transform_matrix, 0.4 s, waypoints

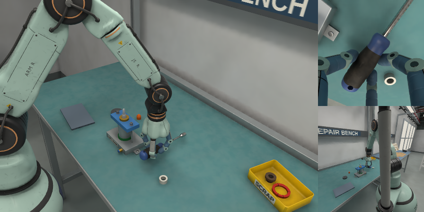R 371 -167 915, -1 0 -100, 11 -99 -1, 29, tips 0 -30 147, 16 10 144, -15 10 143. Base. Camera -123 -710 1591, 57 61 -55, 74 -67 3
matrix: 0.994 0.106 -0.008 0.371 0.106 -0.994 0.005 -0.167 -0.007 -0.006 -1.000 0.915; gripper: 0.029; thumb: 0.000 -0.030 0.147; index: 0.016 0.010 0.144; middle: -0.015 0.010 0.143
base: 0.000 0.000 0.000

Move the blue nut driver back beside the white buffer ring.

matrix: 0.954 -0.298 -0.005 0.349 -0.298 -0.954 0.008 -0.175 -0.007 -0.006 -1.000 0.911; gripper: 0.013; thumb: 0.000 -0.009 0.138; index: 0.015 -0.003 0.140; middle: -0.015 -0.003 0.140
